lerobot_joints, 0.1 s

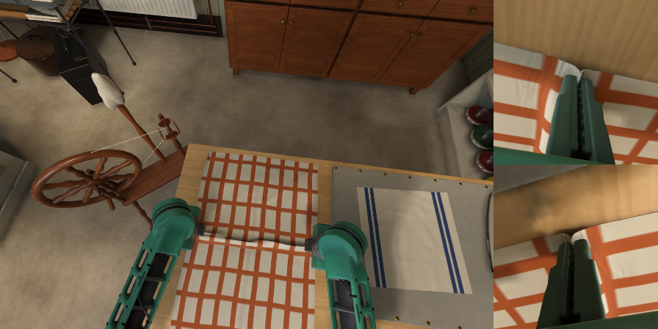R joints -9 -47 51 88 37 -112 -45, 300 -188 847, 0 0 -100, -100 -1 0, 2. L joints -11 -34 26 105 41 -119 -38, 295 176 847, 0 0 -100, 100 0 0, 2. Torso joints 401. Base. Camera 255 8 1598, 36 5 -93, 15 -99 0
{"right_j1.pos": -9.0, "right_j2.pos": -47.4, "right_j3.pos": 50.8, "right_j4.pos": 88.3, "right_j5.pos": 36.6, "right_j6.pos": -112.3, "right_j7.pos": -44.7, "right_grip.pos": 2, "left_j1.pos": -11.2, "left_j2.pos": -33.9, "left_j3.pos": 25.7, "left_j4.pos": 104.7, "left_j5.pos": 40.7, "left_j6.pos": -119.1, "left_j7.pos": -38.1, "left_grip.pos": 2, "t1.pos": 401.3, "forward.pos": 0.0, "left.pos": 0.0, "turn_left.pos": 0.0}

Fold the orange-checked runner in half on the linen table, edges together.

{"right_j1.pos": -8.8, "right_j2.pos": -47.7, "right_j3.pos": 55.1, "right_j4.pos": 88.9, "right_j5.pos": 40.4, "right_j6.pos": -119.2, "right_j7.pos": -41.2, "right_grip.pos": 0, "left_j1.pos": -10.9, "left_j2.pos": -33.9, "left_j3.pos": 30.0, "left_j4.pos": 105.4, "left_j5.pos": 45.4, "left_j6.pos": -127.1, "left_j7.pos": -33.6, "left_grip.pos": 0, "t1.pos": 401.7, "forward.pos": -0.1, "left.pos": 0.0, "turn_left.pos": 0.0}
